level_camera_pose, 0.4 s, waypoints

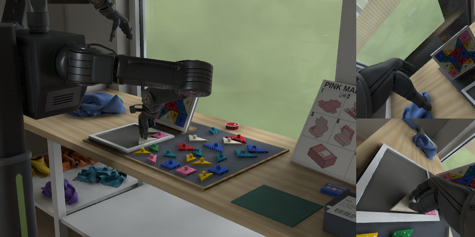R -123 581 1675, 0 100 0, -32 0 95, 6, tips 12 29 105, 20 46 105, 6 48 107, -8 35 48, -18 35 44. L -227 260 1938, 0 100 0, -71 0 -71, 81, tips 13 10 103, 18 -89 104, 3 -90 105, -11 -90 102, -24 -88 86. Base. Camera 624, 0 29 96, 100 0 0
R469645669500600500468500595006t500500500i500500500m500500500r500500500l500500500 L443565735500600500429500429081t500500500i500500500m500500500r500500500l500500500 B500500500

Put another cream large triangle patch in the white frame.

R470646668500600500468500595000t499508497i499498499m499494497l500499501
